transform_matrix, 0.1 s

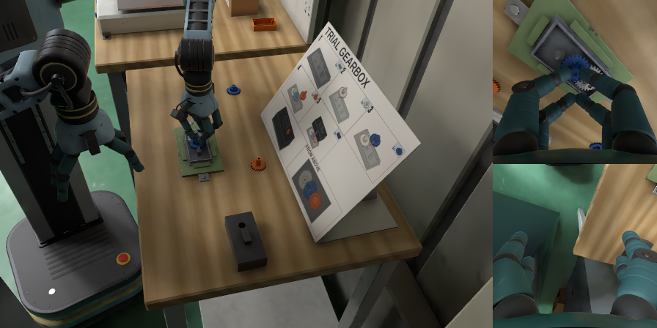R 465 93 1032, 0 0 -100, 0 100 0, 112, tips 19 -66 131, 19 66 131, -19 66 131, -19 -66 131. L 301 370 866, 0 1 -100, -91 -42 0, 8, tips 19 12 130, 19 -12 130, -19 -5 129, -19 7 129. Base. Camera 1006 33 1589, -57 38 -73, 52 85 4
right matrix: -1.000 0.000 -0.002 0.465 0.000 1.000 -0.003 0.093 0.002 -0.003 -1.000 1.032; gripper: 0.112; thumb: 0.019 -0.066 0.131; index: 0.019 0.066 0.131; middle: -0.019 0.066 0.131; ring: -0.019 -0.066 0.131
left matrix: 0.419 -0.908 0.001 0.301 -0.908 -0.419 0.006 0.370 -0.005 -0.003 -1.000 0.866; gripper: 0.008; thumb: 0.019 0.012 0.130; index: 0.019 -0.012 0.130; middle: -0.019 -0.005 0.129; ring: -0.019 0.007 0.129
base: 0.000 0.000 0.000

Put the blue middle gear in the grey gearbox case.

right matrix: -1.000 0.000 -0.001 0.465 0.000 1.000 -0.001 0.093 0.001 -0.001 -1.000 1.032
left matrix: 0.419 -0.908 0.002 0.301 -0.908 -0.419 0.006 0.369 -0.004 -0.004 -1.000 0.865; gripper: 0.000; thumb: 0.019 0.007 0.129; index: 0.019 -0.004 0.128; middle: -0.019 -0.002 0.128; ring: -0.019 0.004 0.127
